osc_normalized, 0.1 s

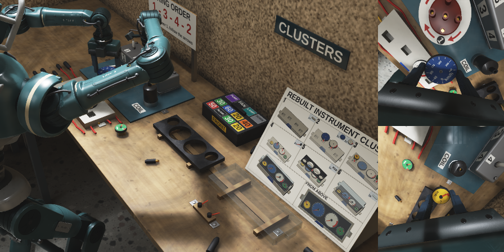R 478 -295 188, 1 0 -100, 97 26 1, 42. L 486 -88 146, -1 0 -100, 24 -97 0, 76. Base. Camera -735 -1049 1049, 71 36 -61, 45 -89 0

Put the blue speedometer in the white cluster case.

[0.000, 0.000, 0.000, 0.000, 0.000, 0.000, 0.44, 0.000, 0.000, 0.000, 0.000, 0.000, 0.000, -0.19, 0.004, 0.009, 0.010]
